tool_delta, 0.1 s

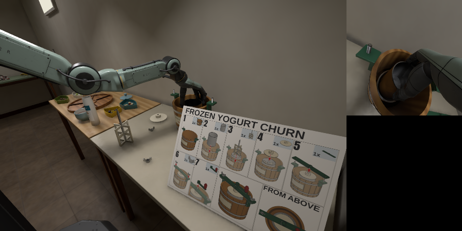R 60 363 813, -1 100 -2, 81 1 59, 101, tips 19 -1 149, 27 118 150, 5 118 150, -16 116 145. Base. Camera 505, -5 46 89, 99 10 0

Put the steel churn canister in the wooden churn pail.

R500500502501500499487t501505500i500496500m500499500r500500500 B500500500
